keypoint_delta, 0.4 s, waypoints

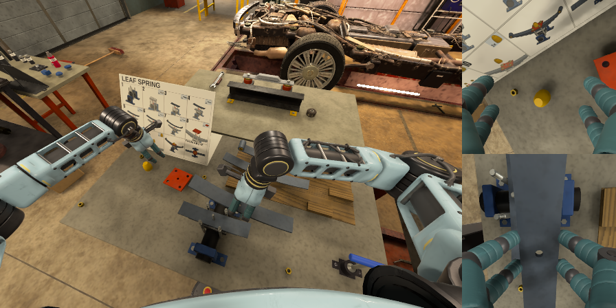R 26 470 191, -24 97 -5, 32 12 94, 36, tips 19 -26 130, 19 26 131, -19 26 131, -19 -26 131. L -317 525 446, -5 92 38, 61 33 -72, 94, tips 18 55 131, 19 -56 131, -19 -55 131, -19 55 131. Base. Head -6 52. Camera 664, 0 79 62, 100 0 0

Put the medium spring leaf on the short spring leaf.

R396507480561513526551499498t500523491i500466485m500466485r500534484 L494503503501499503499497501i500500500m500500500r500501500 B500500500 E499500
